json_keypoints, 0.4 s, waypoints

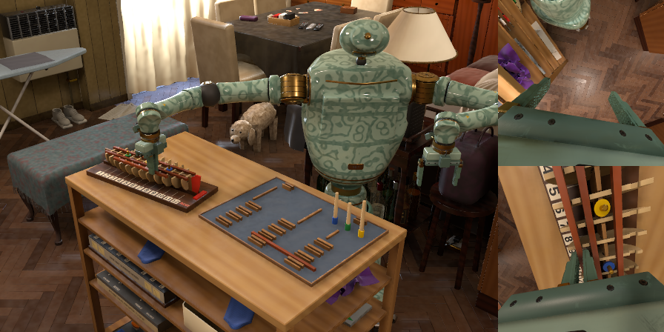R 282 -743 98, 0 0 -100, -83 55 0, 9. L 371 234 95, 0 0 -100, 0 100 0, 110. Base. Camera 1999 -391 1016, -88 -1 -47, 0 100 -1
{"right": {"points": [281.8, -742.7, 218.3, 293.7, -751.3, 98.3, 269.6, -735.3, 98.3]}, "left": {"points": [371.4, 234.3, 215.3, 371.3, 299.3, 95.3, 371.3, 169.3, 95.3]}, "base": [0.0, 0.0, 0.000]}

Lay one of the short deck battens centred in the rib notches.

{"right": {"points": [281.8, -742.8, 216.5, 300.0, -755.5, 96.6, 263.4, -731.2, 96.5]}, "left": {"points": [371.3, 234.4, 215.3, 371.2, 299.4, 95.3, 371.2, 169.4, 95.3]}, "base": [0.0, 0.2, 0.000]}
